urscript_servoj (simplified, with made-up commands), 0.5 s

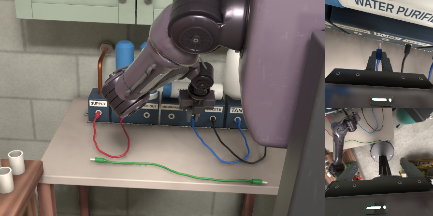R joints 163 -3 -116 82 -80 76 163, 373 44 588, 0 0 -100, 0 -100 0, 110. L joints 28 34 -36 85 -53 -59 99, 578 238 68, 41 11 -91, 24 -97 -1, 13. Torso joints 846. Base. Camera -613 203 686, 89 10 -44, 14 -99 4
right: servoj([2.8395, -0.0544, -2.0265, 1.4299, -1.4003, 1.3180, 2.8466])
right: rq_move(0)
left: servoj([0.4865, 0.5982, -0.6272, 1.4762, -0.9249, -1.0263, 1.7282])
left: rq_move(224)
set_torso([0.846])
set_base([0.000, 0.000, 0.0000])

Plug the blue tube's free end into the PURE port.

right: servoj([2.8397, -0.0536, -2.0260, 1.4307, -1.4005, 1.3178, 2.8470])
left: servoj([0.5185, 0.6251, -0.7130, 1.4414, -0.8605, -0.9200, 1.6194])
left: rq_move(255)
